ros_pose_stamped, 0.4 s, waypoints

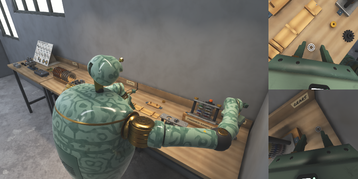R 638 -516 955, 42 -14 -90, -31 -95 0, 50. L 442 104 907, 24 -43 -87, -86 -50 1, 50. Base. Camera -324 -532 1648, 68 55 -49, 62 -78 -2
right_pose: {position: {x: 0.6380, y: -0.5160, z: 0.9550}, orientation: {x: 0.962, y: -0.151, z: 0.226, w: 0.036}}
right_gripper: {position: 0.0502}
left_pose: {position: {x: 0.4415, y: 0.1039, z: 0.9066}, orientation: {x: 0.839, y: -0.480, z: 0.220, w: 0.131}}
left_gripper: {position: 0.0498}
base: {forward: 0.0000, left: 0.0000, turn_left: 0.000}

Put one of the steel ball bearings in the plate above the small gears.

right_pose: {position: {x: 0.6593, y: -0.5479, z: 0.9083}, orientation: {x: 0.961, y: -0.086, z: 0.262, w: 0.025}}
left_pose: {position: {x: 0.4415, y: 0.1039, z: 0.9065}, orientation: {x: 0.839, y: -0.479, z: 0.220, w: 0.131}}
base: {forward: -0.0001, left: 0.0000, turn_left: 0.000}
